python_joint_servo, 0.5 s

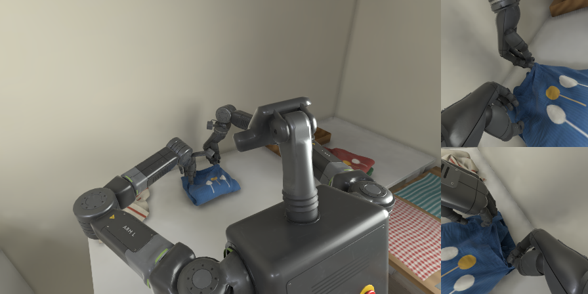R joints 105 15 -74 50 90 -85 7, 664 -74 58, -43 0 -90, 77 52 -36, 0, tips 11 49 122, 21 47 124, 3 61 125, -13 49 121, -27 51 109. L joints 110 30 -90 94 70 -63 42, 625 52 52, 0 0 -100, -89 45 0, 30, tips 14 -24 124, 21 -69 125, 3 -69 125, -13 -70 121, -27 -72 109. Torso joints 115. Base. Camera -157 293 675, 77 -37 -51, -46 -89 -5
right.servo_j([1.840, 0.262, -1.294, 0.867, 1.578, -1.481, 0.121])
right.gripper.move(0.000)
right.move_thumb(0.011, 0.049, 0.122)
right.move_index(0.021, 0.047, 0.124)
right.move_middle(0.003, 0.061, 0.125)
right.move_ring(-0.013, 0.049, 0.121)
right.move_little(-0.027, 0.051, 0.109)
left.servo_j([1.928, 0.532, -1.565, 1.633, 1.221, -1.105, 0.728])
left.gripper.move(0.030)
left.move_thumb(0.014, -0.024, 0.124)
left.move_index(0.021, -0.069, 0.125)
left.move_middle(0.003, -0.069, 0.125)
left.move_ring(-0.013, -0.070, 0.121)
left.move_little(-0.027, -0.072, 0.109)
torso.move(0.115)
base.move(0.000, 0.000, 0.000)

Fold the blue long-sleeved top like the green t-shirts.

right.move_thumb(0.020, 0.079, 0.105)
right.move_index(0.019, 0.030, 0.115)
right.move_middle(0.004, 0.051, 0.121)
left.servo_j([1.889, 0.539, -1.576, 1.648, 1.174, -1.073, 0.751])
left.move_thumb(0.015, -0.025, 0.124)
